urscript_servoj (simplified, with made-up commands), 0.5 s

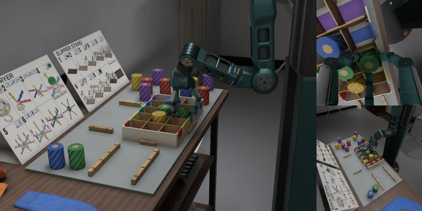R joints 2 -13 130 -36 -96 -125, 311 -75 85, 0 0 -100, -36 93 0, 59, tips 0 -37 152, 33 19 152, -33 19 152. Torso joints 718. Base. Camera 341 1418 729, 4 -92 -39, -100 -3 -2
servoj([0.0433, -0.2328, 2.2604, -0.6335, -1.6777, -2.1730])
rq_move(153)
set_thumb([0.000, -0.037, 0.152])
set_index([0.033, 0.019, 0.152])
set_middle([-0.033, 0.019, 0.152])
set_torso([0.718])
set_base([0.000, 0.000, 0.0000])

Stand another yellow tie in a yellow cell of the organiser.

servoj([0.1420, -0.1769, 2.3893, -0.6152, -1.7837, -2.3411])
rq_move(152)
set_thumb([0.000, -0.038, 0.152])
set_index([0.033, 0.019, 0.153])
set_middle([-0.033, 0.019, 0.153])
set_base([0.000, 0.000, -0.0001])
